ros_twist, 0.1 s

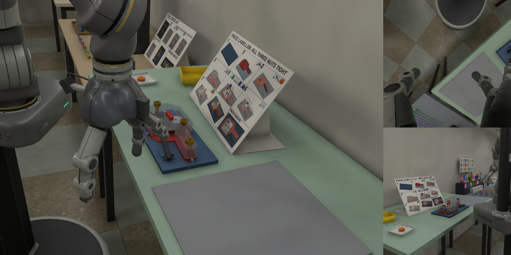R 442 -289 1064, 0 0 -100, 33 95 0, 124, tips 0 -76 176, 30 125 157, 0 71 178, -30 125 157. Base. Camera 607 -769 1450, -6 86 -51, 99 12 9

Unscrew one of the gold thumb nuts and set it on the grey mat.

twist: {linear: {x: 0.127, y: 0.216, z: -0.039}, angular: {x: -0.02, y: 0.03, z: -1.27}}
gripper: {position: 0.107}
thumb: {thumb_x: 0.000, thumb_y: 0.021, thumb_z: 0.000}
index: {index_x: 0.000, index_y: 0.000, index_z: 0.000}
middle: {middle_x: 0.000, middle_y: -0.046, middle_z: -0.002}
ring: {ring_x: 0.000, ring_y: 0.000, ring_z: 0.000}
cmd_vel: {linear: {x: 0.000, y: 0.000}, angular: {z: 0.00}}
